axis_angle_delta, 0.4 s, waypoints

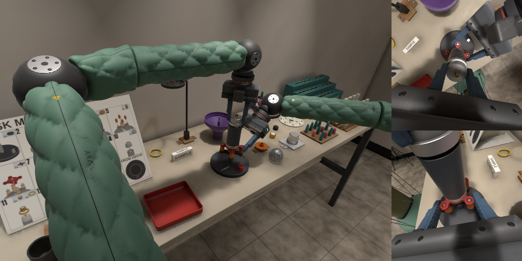R 714 -111 92, -26 78 -57, 95 32 0, 66. L 706 -87 211, 1 0 -100, -59 -81 -1, 40. Camera 104 273 587, 80 -28 -54, -31 -95 4

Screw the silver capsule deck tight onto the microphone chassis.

right position: 0.0 0.0 -0.1; rotation: -0.68 -0.24 0.69 0.2; gripper: 5.6
left position: 0.1 -0.1 0.1; rotation: 0.00 0.01 -1.00 52.1; gripper: 3.0
